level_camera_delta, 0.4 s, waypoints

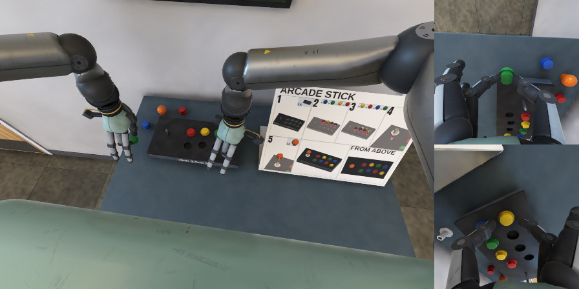R 45 605 342, -1 100 0, -48 0 -88, 38, tips 0 -28 145, 23 102 129, 0 27 147, -23 103 129. L -283 582 362, 0 100 0, 15 0 99, 18, tips 0 19 144, 23 -78 145, 0 -17 146, -23 -78 145. Base. Head 8 60. Camera 1474, 0 87 50, 100 0 0

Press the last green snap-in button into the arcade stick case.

R500509500500500500501t500499500i500499500m500500500r500499500 L500501500500499501485t500488496i500500500m500517493r500500500 B501500500 E500499
